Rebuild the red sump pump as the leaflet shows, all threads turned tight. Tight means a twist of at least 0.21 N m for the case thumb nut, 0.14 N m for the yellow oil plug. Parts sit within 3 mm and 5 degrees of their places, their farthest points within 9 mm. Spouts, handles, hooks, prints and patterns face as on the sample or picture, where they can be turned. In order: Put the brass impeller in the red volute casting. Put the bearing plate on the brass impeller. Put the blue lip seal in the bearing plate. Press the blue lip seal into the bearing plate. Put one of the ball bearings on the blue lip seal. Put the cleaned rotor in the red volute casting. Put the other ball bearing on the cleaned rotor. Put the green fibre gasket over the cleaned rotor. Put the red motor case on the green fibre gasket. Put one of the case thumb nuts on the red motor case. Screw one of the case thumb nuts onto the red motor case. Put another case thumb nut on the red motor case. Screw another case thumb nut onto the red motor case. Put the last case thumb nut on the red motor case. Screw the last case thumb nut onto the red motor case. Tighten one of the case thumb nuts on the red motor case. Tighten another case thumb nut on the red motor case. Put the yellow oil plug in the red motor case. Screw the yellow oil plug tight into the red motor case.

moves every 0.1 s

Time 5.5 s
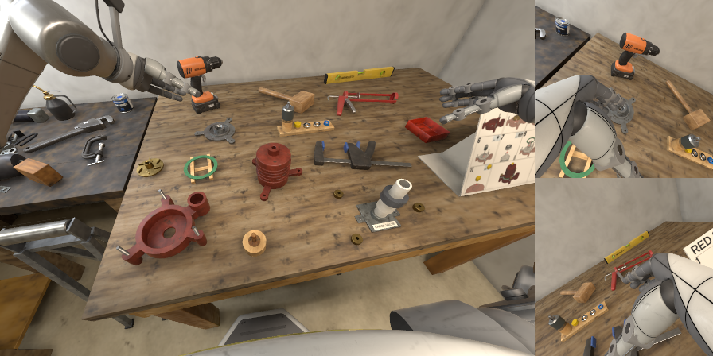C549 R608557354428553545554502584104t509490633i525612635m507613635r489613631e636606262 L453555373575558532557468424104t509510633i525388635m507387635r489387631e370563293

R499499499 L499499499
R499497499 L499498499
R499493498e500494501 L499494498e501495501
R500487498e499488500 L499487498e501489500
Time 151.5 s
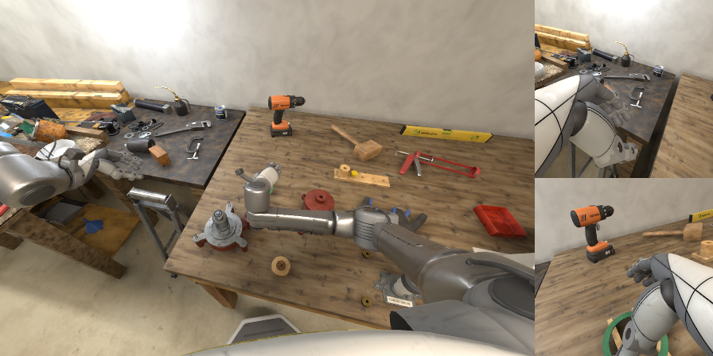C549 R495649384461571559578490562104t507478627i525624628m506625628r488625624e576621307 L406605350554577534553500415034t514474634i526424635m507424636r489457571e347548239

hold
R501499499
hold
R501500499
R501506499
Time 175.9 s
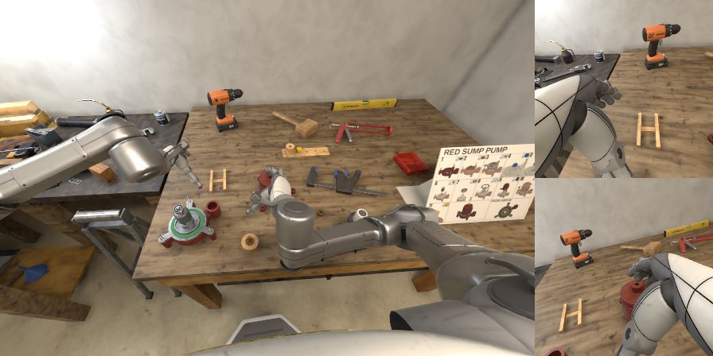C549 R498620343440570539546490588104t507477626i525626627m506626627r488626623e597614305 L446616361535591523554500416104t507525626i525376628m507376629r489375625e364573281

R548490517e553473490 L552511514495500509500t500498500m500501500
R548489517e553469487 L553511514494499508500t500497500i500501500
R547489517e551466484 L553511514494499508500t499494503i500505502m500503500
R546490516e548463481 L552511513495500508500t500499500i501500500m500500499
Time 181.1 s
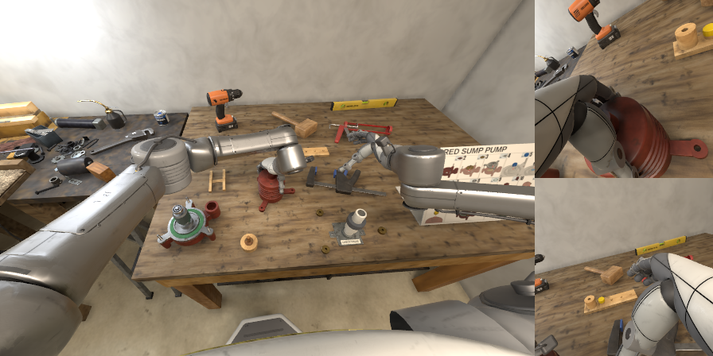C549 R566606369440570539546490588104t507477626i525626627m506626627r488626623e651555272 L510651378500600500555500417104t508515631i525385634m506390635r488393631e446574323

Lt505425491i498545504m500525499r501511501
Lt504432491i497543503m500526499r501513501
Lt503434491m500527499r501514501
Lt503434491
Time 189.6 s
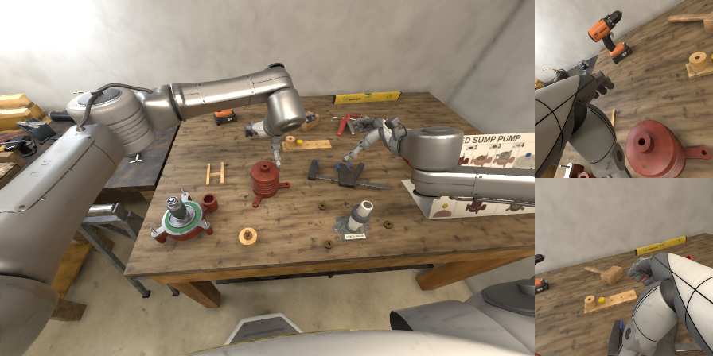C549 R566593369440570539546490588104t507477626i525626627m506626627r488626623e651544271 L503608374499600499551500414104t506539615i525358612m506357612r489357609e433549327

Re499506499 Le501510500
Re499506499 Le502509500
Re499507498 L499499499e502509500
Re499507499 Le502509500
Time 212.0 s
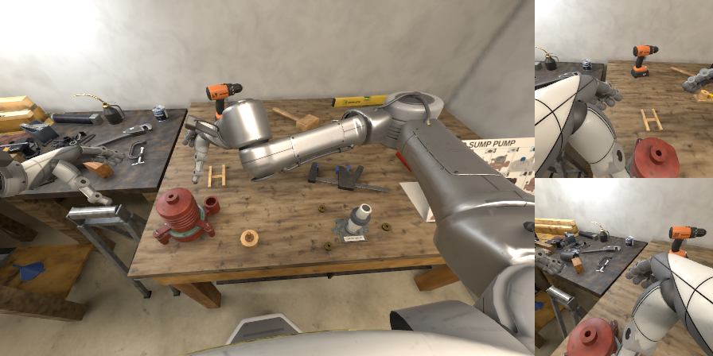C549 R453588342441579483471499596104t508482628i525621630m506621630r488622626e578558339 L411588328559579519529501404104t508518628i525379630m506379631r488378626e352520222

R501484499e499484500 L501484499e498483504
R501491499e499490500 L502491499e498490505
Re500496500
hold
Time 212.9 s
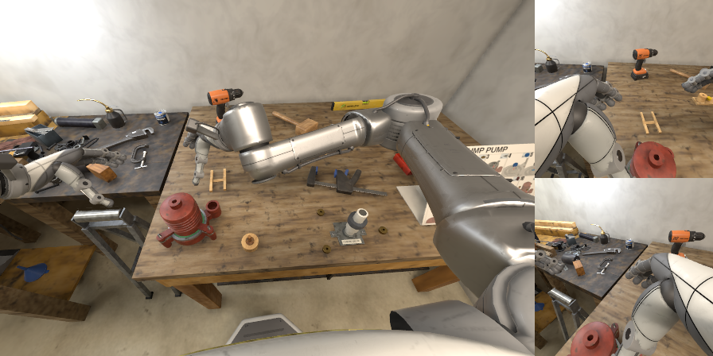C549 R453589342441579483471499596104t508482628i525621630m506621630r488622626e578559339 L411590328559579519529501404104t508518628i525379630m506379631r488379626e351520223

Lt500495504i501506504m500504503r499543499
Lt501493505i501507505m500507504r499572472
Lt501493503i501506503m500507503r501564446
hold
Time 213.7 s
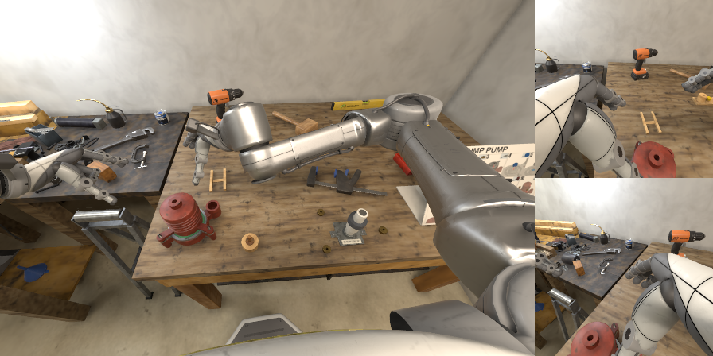C549 R453589342441579483471499596104t508482628i525621630m506621630r488622626e578559339 L411590328558579518529501404104t509509633i525391636m507388635r489457573e351520223

R517501503 L517505498500504502500t501490501i500504500m500508501
R530503506 L530510497500507503500t502489500i500507499m500510500
R542505510 L541514497500509505500t502489500i501505499m500511500
R549505511e549498483 L548516497500511506500t502490500m500511500
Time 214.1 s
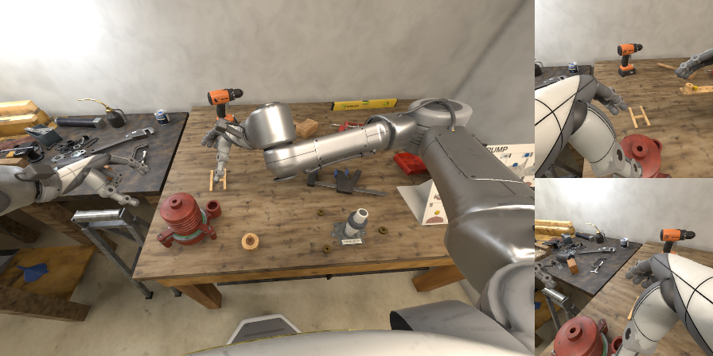C549 R467591346441579483471499596104t508482628i525621630m506621630r488622626e591560336 L425596327556582512518502402080t511496634i526400636m507400635r489457572e350525231

R552506511e551494479 L551518496500512506500t502490500i500503499m500511500
R551507511e548491477 L550519495500513506500t502489500i500506499m500511500
R550507511 L550519495500513506500t502489500i500509499m500511500
R550506511 L550519495500512506500t502490500i500510500m500512500
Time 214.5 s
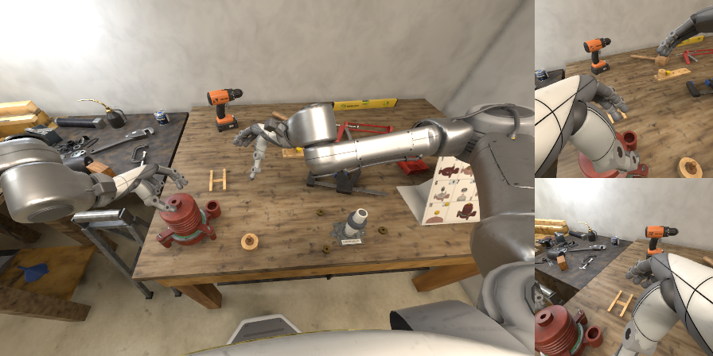C549 R489594351441579483471498596104t508482628i525621630m506621630r488622626e613557325 L446605324550587502498503400056t513483634i526407635m507414635r489457572e349537250

R551506511 L551518495500512506500t501492500i500511500m500505500
R552506512 L551518495500512506500t500499500i500511500m500505500
R552506512e534480469 L551519495500513506500t500499500i500505500m500503500
R551506511e531478469 L550519495501513506500t500499500i500505500
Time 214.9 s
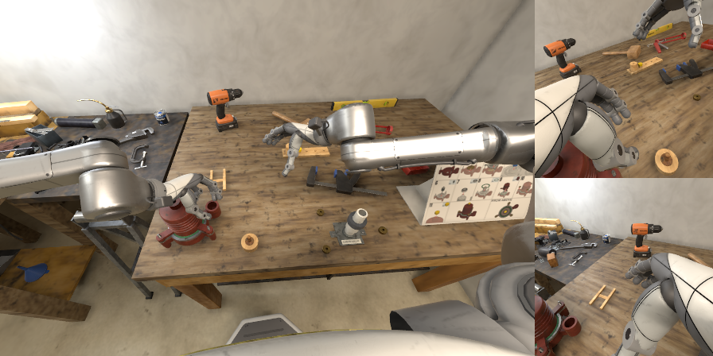C549 R508597355441579483471498596104t508482628i525621630m506621630r488622626e630551310 L465612322543590494481502402044t514479634i526418635m507420635r489457572e357552274

R551506511e526477469 L549519495501512506500t500494499m500503499r500500499
R550507511 L550518495501512505500t502479495i499511498m500510497r500500497
R550507512 L550519494502512505500t500501500i500501500m500501500r500499500
R550506511 L549519494503512505500t499505501m500498501r500500501
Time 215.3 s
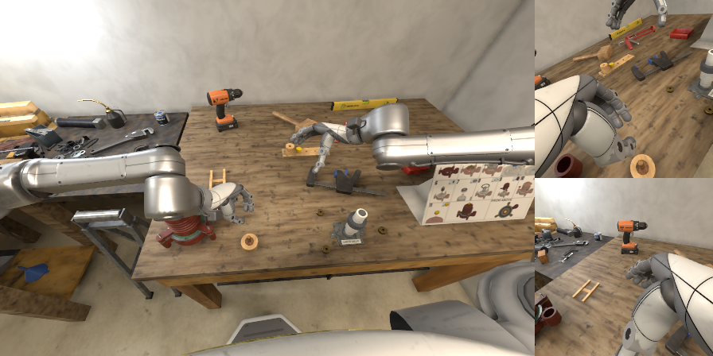C549 R534601361441579483470499596104t508482628i525621630m506621630r488622626e640541296 L489623320532594488461502408028t515469632i525424635m507426634r489456570e373565296

R550506511 L549519494503512505500m500494502
R546505510 L546518494503512505500
R542505510 L542516495503511504500
R539505510 L540515495503510503500
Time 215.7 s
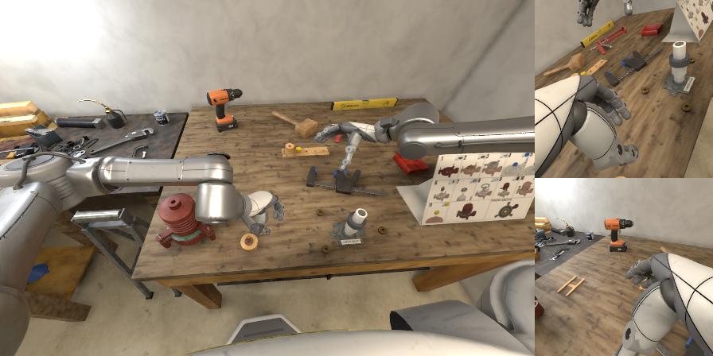C549 R554604366440578483471498596104t508482628i525621630m506621630r488622626e642530288 L509631318523596487445502416040t514477634i526421635m507421635r489457571e394573310

R534504508 L542516495504510503500
R530503505 L546518494504511504500
R524502503 L549519493504512504500
R515501502 L550518494504513504500
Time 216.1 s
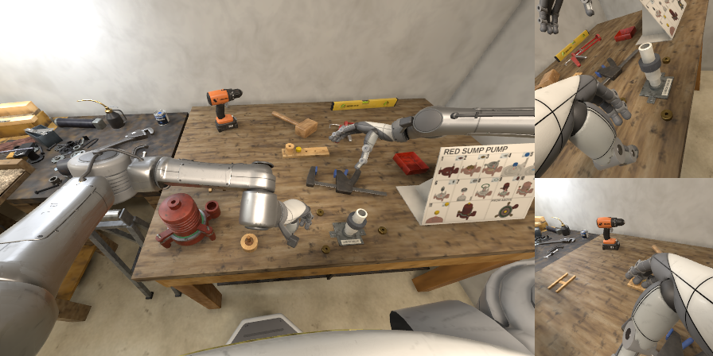C549 R566605369440578483471498596104t508482628i525621630m506621630r488622626e644529284 L529639315515598489431502428040t514477634i526421635m507421635r489457571e416578318

R506500500 L548518494504512504500
L545518494504511504500
L539516494503510503500
L532512496502509502500
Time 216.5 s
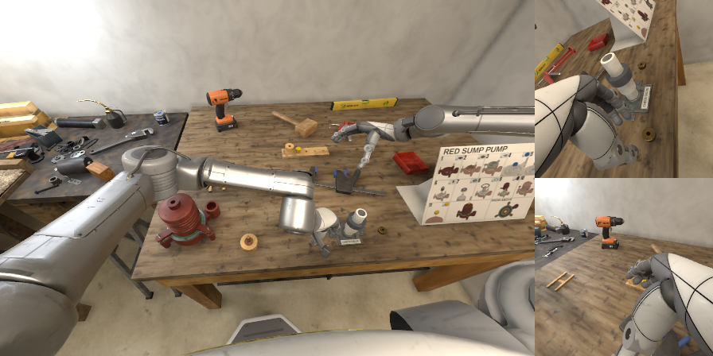C549 R567606369441579483471499596104t508482628i525621630m506621630r488622626e644530284 L546647313507599492421500439040t514477634i526421635m507421636r489457571e439579322

L523508497502506501500
L514505498502503500500e516505498
L506502498501502500500e506505498
Le502502499
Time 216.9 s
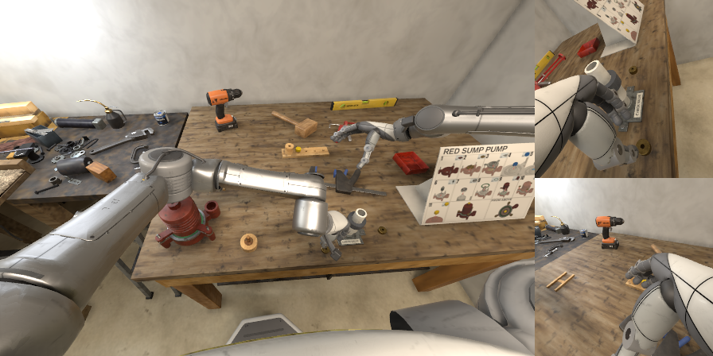C549 R567606369441579483471499596104t508482628i525621630m506621630r488622626e644530284 L554650313505600493417500445040t514477634i526421635m507421635r489457571e447580321

hold
hold
hold
hold
L498499499
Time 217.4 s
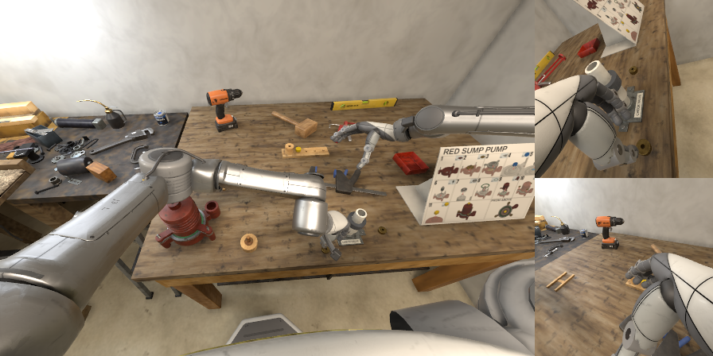C549 R567606369441579483471499596104t508482628i525621630m506621630r488622626e644530284 L554650313505600493417500445040t514477634i526421635m507421636r489457571e447580321

L496499499
hold
hold
hold
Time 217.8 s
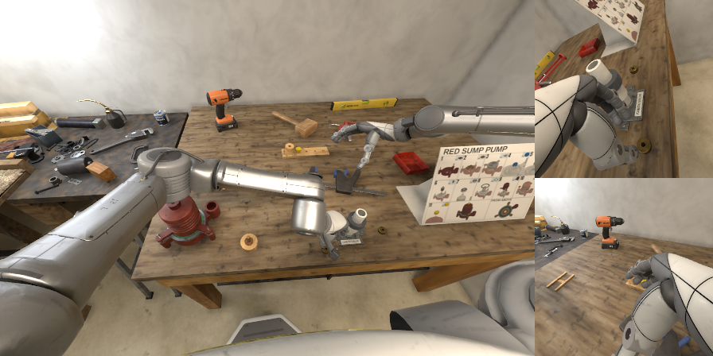C549 R567606369441579483471499596104t508482628i525621630m506621630r488622626e644530284 L553650313505600493417500445040t514477634i526421635m507421636r489457571e446580321

L500507499
L500515499
L499522499
L499526499
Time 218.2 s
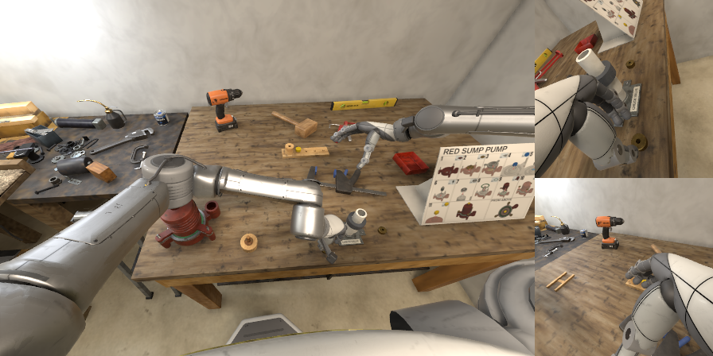C549 R567606369441579483471499596104t508482628i525621630m506621630r488622626e644530284 L553658313505600493417500445040t514477634i526421635m507421636r489457571e447583320

L499525499
L499522498
L499516498
L499511499
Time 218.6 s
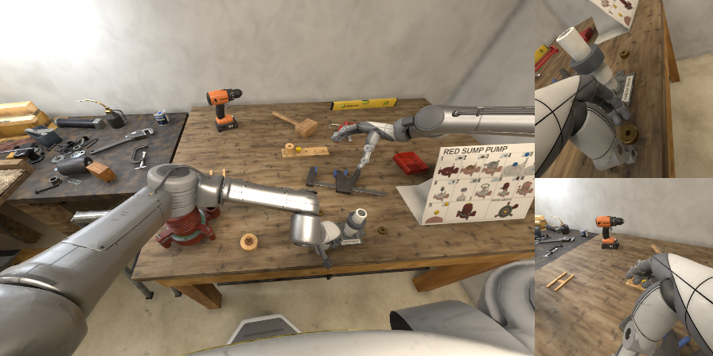C549 R567606369441579483471499596104t508482628i525621630m506621630r488622626e644530284 L553666313505600493417500445040t514477634i526421635m507421635r489457571e448589317

L499505499
hold
hold
Lt501496500i500503500m500504500
Lt501495500i500505500m500505500
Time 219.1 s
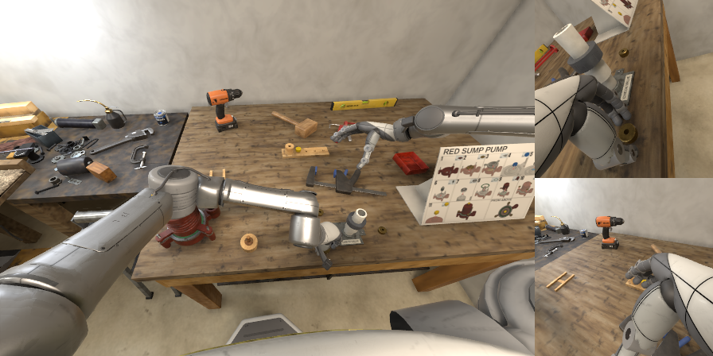C549 R567606369441579483471499596104t508482628i525621630m506621630r488622626e644530284 L553667313505600493417500445037t514476634i526423635m507423635r489457571e448590317

Lm500505500
Lt501496500i500505500m500505500
Li500505500m500505500
Lt500497500i500505500m500505500
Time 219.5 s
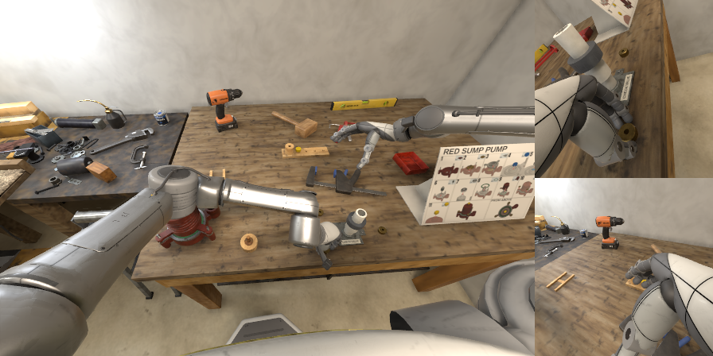C549 R567606369441579483471499596104t508482628i525621630m506621630r488622626e644530284 L553668313505600493417500445026t515471634i526429635m507429635r489457571e448590317

Lt500497500i500505500m500505500
Lt501497500i500505500m500505500
Li500501499m500502499
Lt501489497i499504498m500504498r500499498
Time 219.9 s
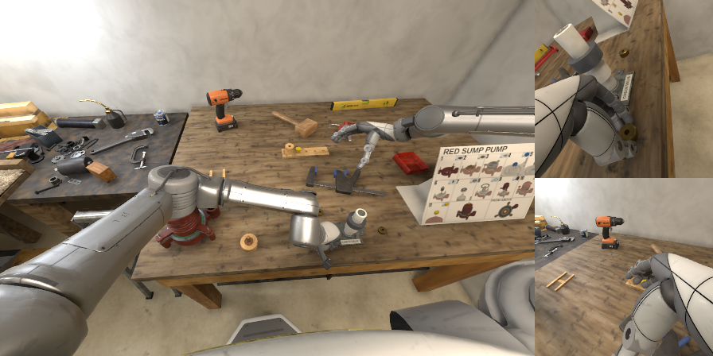C549 R567606369441579483471499596104t508482628i525621630m506621630r488622626e644530284 L553667313505600493417500445023t515471634i526432635m507432635r489457571e448590317

Lt502481494i498507497m499507496r500500497
Lt502482495r500500497
L499497499t501486496i499508498m500507497r500500497
L500493499t501487497m500506498r500500497
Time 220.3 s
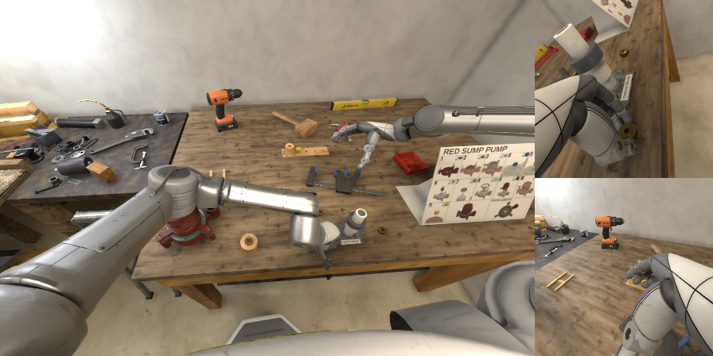C549 R567606369441579483471499596104t508482628i525621630m506621630r488622626e644530284 L553667313505600493417500445020t516468634i525431635m506432634r489457568e448589317

L500489499t500487497r500500497
L499486499t500487497r500499497
L499485498t501487496r500499497
L499487498t501485496r500499497
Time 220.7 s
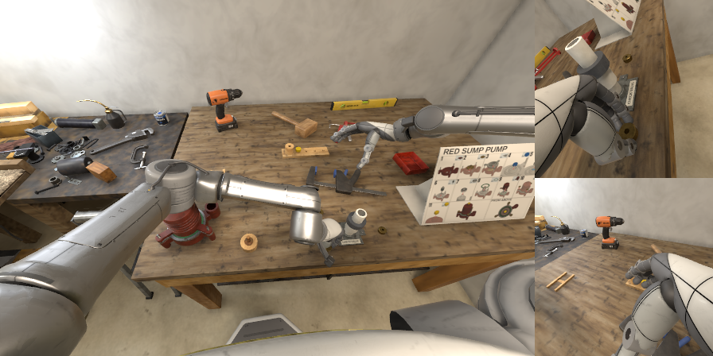C549 R567606369441579483471499596104t508482628i525621630m506621630r488622626e644530284 L553661313505600493417500445020t515469634i526432635m506433635r489455564e447586319

L499491499t501483495i498509498m500507498r500499497
Lt501481494i498511497m500508497
Lt501481494r500499498
L499499498t501481494r500499499
Lt501481494
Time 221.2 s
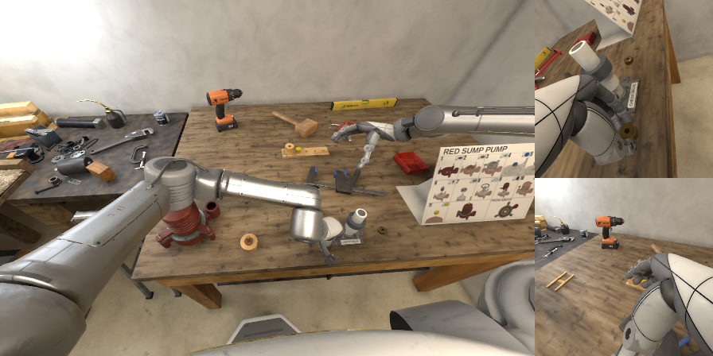C549 R567606369441579483471499596104t508482628i525621630m506621630r488622626e644530284 L553660313505600493417500445020t516468634i526431636m506433635r489454561e447585319

L496495499500498500500t501481494
L490488499500494500500t501481494e490501500
L481479499500490500500t500481494
L473470499500487500500t500481494
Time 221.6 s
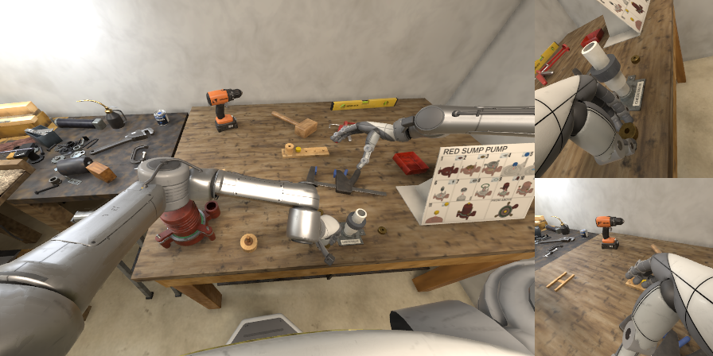C549 R567606369441579483471499596104t508482628i525621630m506621630r488622626e644530284 L549655313505600493422500438020t516468634i526431636m506433635r489454560e442585319

L468464500500484500500t500481494
L466462500500482500500t500481494
L466461499500482500500t500481494e481488502
L467460499500482501500t500481494e482487503
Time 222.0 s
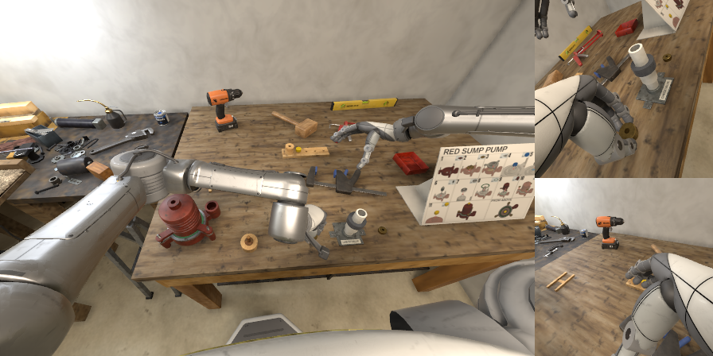C549 R567606369441579483471499596104t508482628i525621630m506621630r488622626e644530284 L535639314508600495440501420020t516468634i526431636m506433635r489454560e432580321

L466461499500482501500t500481494
L465461499500482501500t500481494i498512496
L465463500500482501500t500481494
L464467500500482501500t500481494
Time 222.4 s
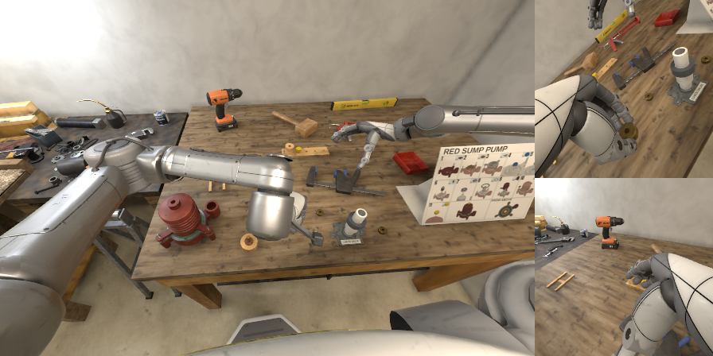C549 R567606369441579483471499596104t508482628i525621630m506621630r488622626e644530284 L521622314509600497464501407020t516468634i526432635m506433635r489454560e424572322

L461472499499482501500t500481494
L458478499499481501500t500481494e481472501
L455484500500481502500t500481494e479455503
L453489500500482502500t500481494e476451500
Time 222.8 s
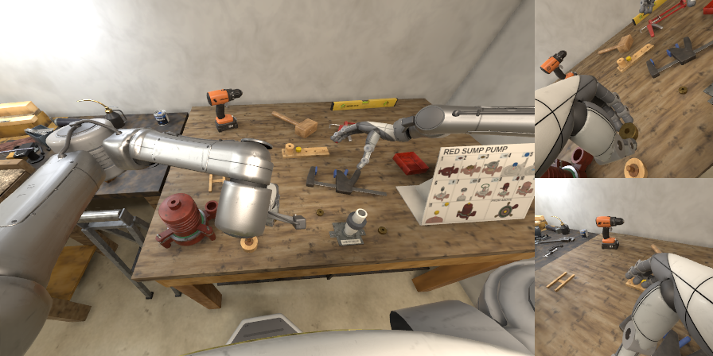C549 R567606369441579483471499596104t508482628i525621630m506621630r488622626e644530284 L503613315510600500491500400020t516468634i526432635m506433635r489454560e416560323

L451494500500482501500t499481494e473454495
Re499503503 L449498500500482501500t499481494e471460491
L448499500500481501500t499481494e468471487
L447499500499481501500t499481494e463484482
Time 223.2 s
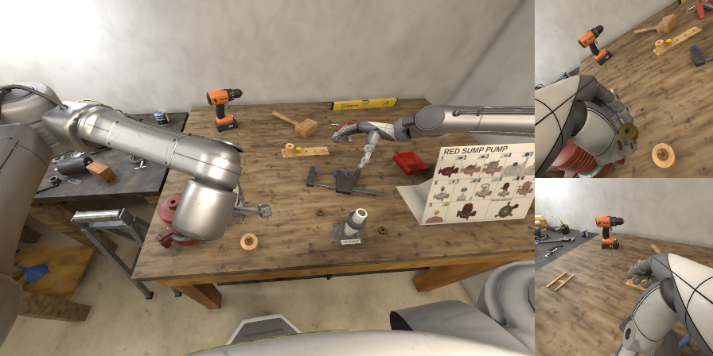C549 R567606369441579483471499596104t508482628i525621630m506621630r488622626e644530284 L484612316509600502515501401020t516468634i526432635m506433635r489454560e403544319

L448499500499482501500t499481494e462491479
L448499500500482501500t499481494e461495476
L448499500500481501500t499481494
L448500499500481501500t499481494
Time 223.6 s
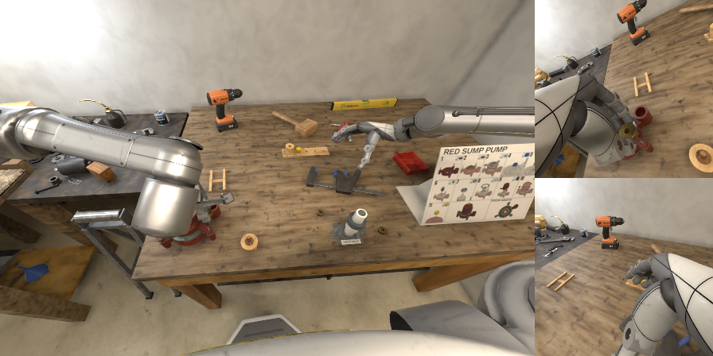C549 R567606369441579483471499596104t508482628i525621630m506621630r488622626e645530284 L459611317508600504545500411020t516468634i526432635m506433635r489454560e385541308

L448499500500482501500t499481494
L449499500500482500500t499481494
L449500500500481500500t499481494
L450501500500482501500t499481494
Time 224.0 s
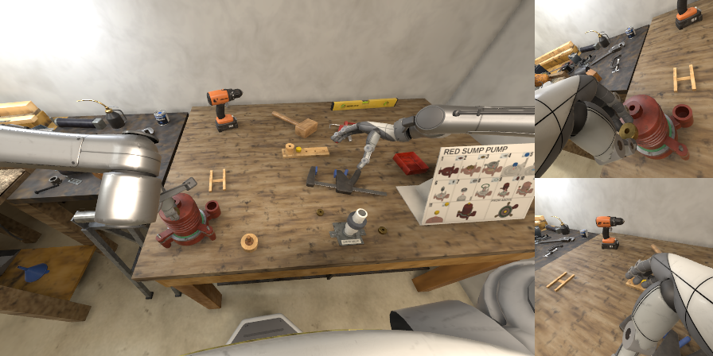C549 R568606369441579483471499596104t508482628i525621630m506621630r488622626e645530284 L437612318507600506568500427020t516468634i526432635m506433635r489454560e368539292

L453504500500483501500t499481494
L458510500500485501500t498484495i499510497m500506498
L466518499500488501500t498482494i498511496
L475524499500491500500t498481494i498512496m500507497
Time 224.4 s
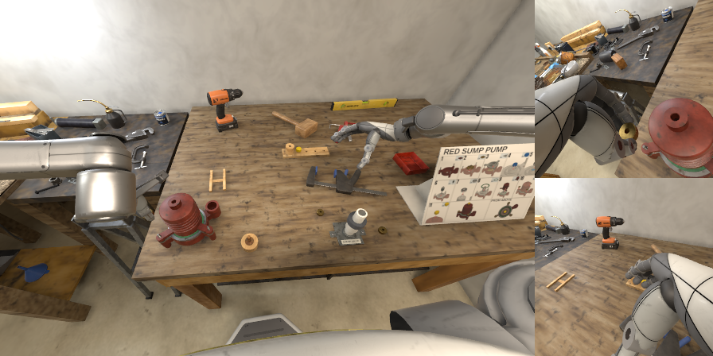C549 R568606369441579483471499596104t508482628i525621630m506621630r488622626e645530284 L419616319505600507583500444020t516468634i526432635m506433635r489454560e359539279

L484526500500495500500t498481494
L492526499500497500500t498481494
L496525499t498481494
L499525499t498481494e503514508
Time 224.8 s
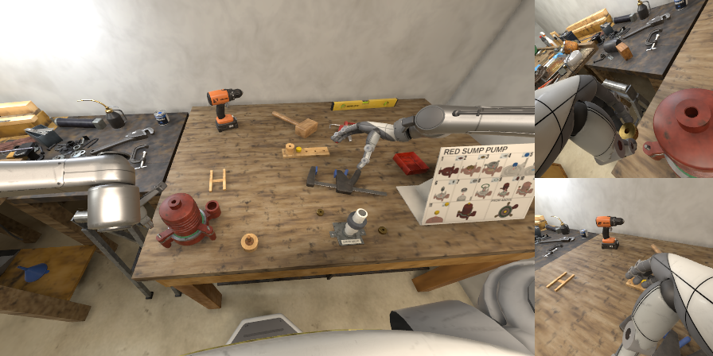C549 R568606369441579483471499596104t508482628i525621630m506621630r488622626e645530284 L414628319505600507586499449020t516468634i526432635m506433635r489454560e358545278

L500522498t498481494
L500517498t498481494
L500510499t498481494
L500504499t497487496i499508497m500504499
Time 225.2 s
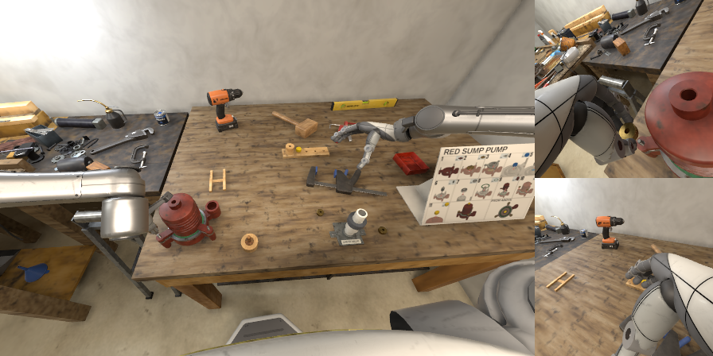C549 R568606369441579483471499596104t508482628i525621630m506621630r488622626e645530284 L414636319505600507586500449020t516468634i526432635m506433635r489454560e359550279

Lt497487496
Lt497487496
Lt497487496
L500503499t497487496
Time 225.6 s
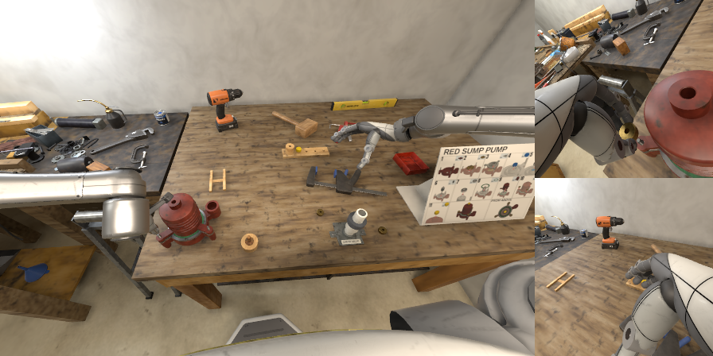C549 R568606369441579483471499596104t508482628i525621630m506621630r488622626e645530284 L414637319505600507586500449020t515468634i526432635m507432635r489454560e359550280

L499510499t497487496i498508498
L499516498t497487496
L499518498t497487496
L499515498t497487496
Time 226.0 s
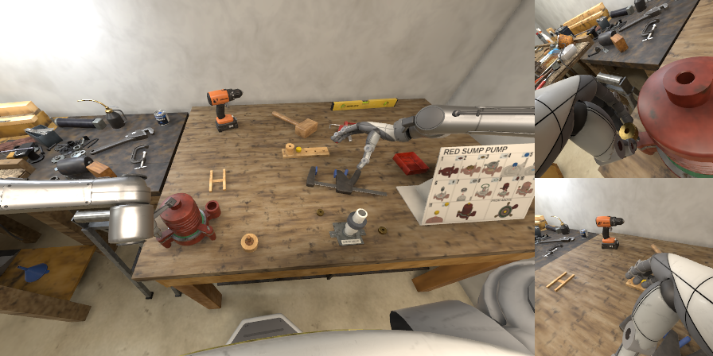C549 R568606369441579483471499596104t508482628i525621630m506621630r488622626e645530284 L414643319505600507586500449020t516468634i526431635m507432635r489454560e360555280

L500511499t497486496i499509497m500505498
L500506499t496487496
L500502498t496487496
Lt497485495i498509497m500505498
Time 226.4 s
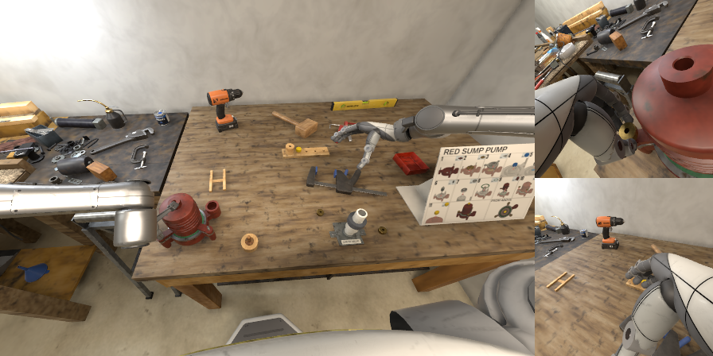C549 R568606369441579483471499596104t508482628i525621630m506621630r488622626e645530284 L414646319504600507586500449020t516468634i526432635m507433635r489454560e360557281

L500501498500500500500t497483495i498510497m500506498
Lt497481494i498512496m500507497
L500502499t497481494
L500504499t497485496i498510497m500506498
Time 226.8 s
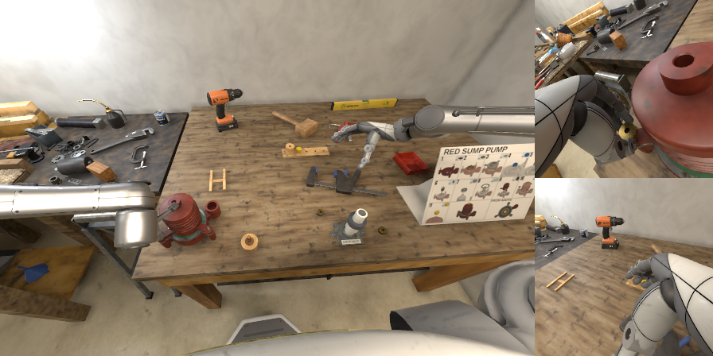C549 R568606369441579483471499596104t508482628i525621630m506621630r488622626e645530284 L414647319504600507586500449020t516468633i526431635m507433635r489454560e360557281

L501504498t496488497i498509498m500504499
L501502499t496488497
Lt496487496m500505498
Lt496485495i498511496m500507497
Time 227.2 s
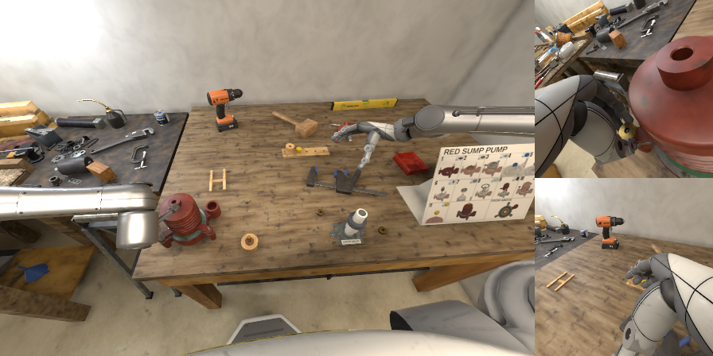C549 R568606369441579483471499596104t508482628i525621630m506621630r488622626e645530284 L414648319504600507586500449020t516468634i526431636m507432635r489454560e361558281

Lt497483494i498512496m500508496
L500499499503509499500t496484495m500507497
L499499498506526496500t496485496i498510497
L498499498507532495500t496486496m500505498
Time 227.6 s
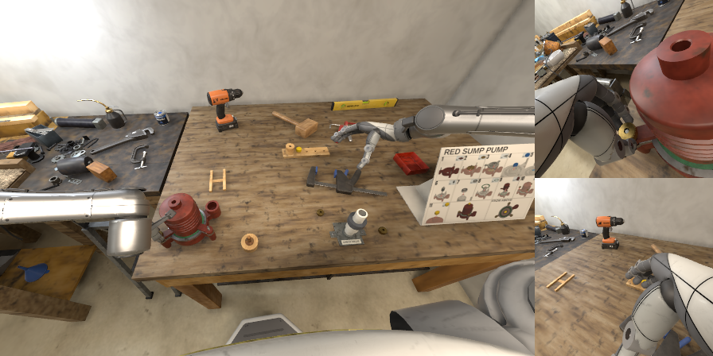C549 R568606369441579483471499596104t508482628i525621630m506621630r488622626e645530284 L413649319508599510575500434020t516468634i526432635m507432635r489454560e357555275

L498500498507524497500t496488497i498508498m500504499
L499500499506517498500t496487496i499509497
L501500499505515498500t496487496e491496478
L501500499504515498500t495490497i499508498m500503499e487513460
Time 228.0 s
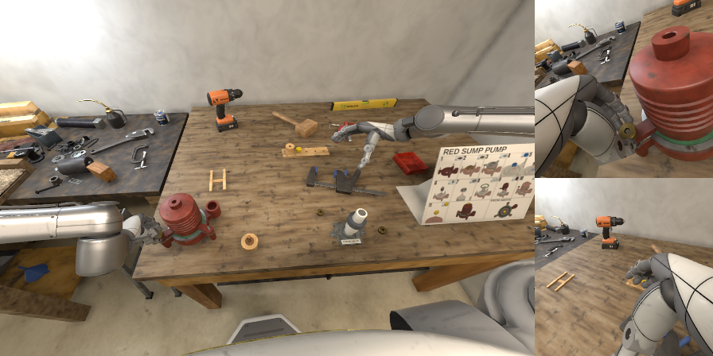C549 R568606369441579483471499596104t508482628i525621630m506621630r488622626e645530284 L413649319516598515552505415020t516468634i526431635m507432635r489454560e352551264

L500500499505516498500t495492498i499507498e486525446
L499500498506521499500t495490497e489524443
L498500498508526501500t496488497i498508498m500505499e493514451
L498500499509529503500t496488496m500505498e496503466
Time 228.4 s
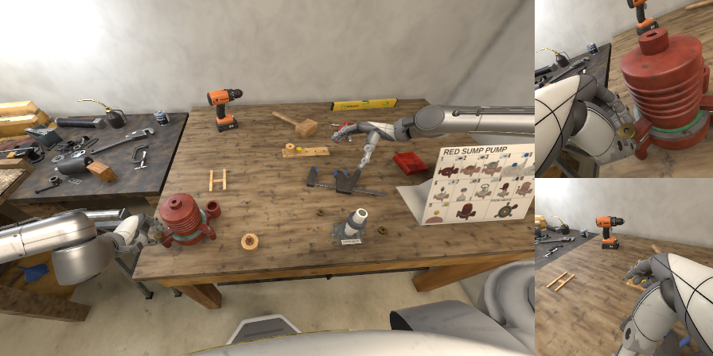C549 R568606369441579483471499596104t508482628i525621630m506621630r488622626e645530284 L414649319521596516522512403021t516468633i526431635m507432635r489454560e347559242

L499500499509533505500t496488497m500506498e498495480
L499500500508533505500t495489497e499493490
L499499500505519502500t495489497i499510497
L499499500502506500500t495489497i499509497
